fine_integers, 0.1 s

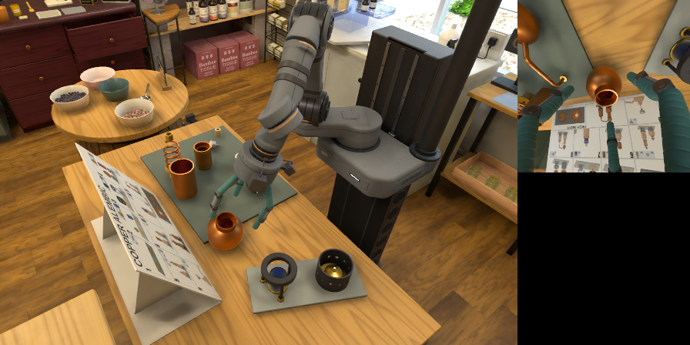R 527 38 957, 30 -17 -94, -39 88 -28, 115. Base. Camera 827 571 1641, -43 -61 -67, -83 56 1
52671,3847,95706,-6360,27847,-3384,11499,0,0,0

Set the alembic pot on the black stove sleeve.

53567,3414,92938,-6358,27844,-3371,11499,0,-21,0
